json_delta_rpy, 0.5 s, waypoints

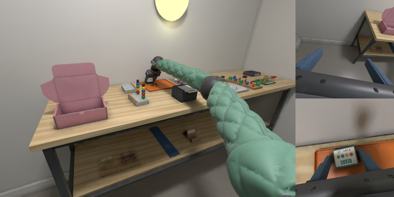R 1084 -685 23, 57 -4 -82, -7 -100 0, 70. L 461 509 235, 77 -26 -58, -32 -95 -1, 110. Base. Head -33 24. Camera 136 -50 388, 76 -49 -42, -54 -84 0

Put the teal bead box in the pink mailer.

{"right": {"position": {"x": -0.4, "y": 0.0, "z": 0.4}, "rotation": {"roll": 0.0, "pitch": -0.1, "yaw": 0.1}, "grip": 0.58}, "left": {"position": {"x": -0.1, "y": 0.4, "z": -0.1}, "rotation": {"roll": 0.1, "pitch": 0.1, "yaw": 0.0}}, "base": {"forward": 0.3, "left": 0.2, "turn_left": 0.0}, "head": {"pan": 0.6, "tilt": 0.1}}
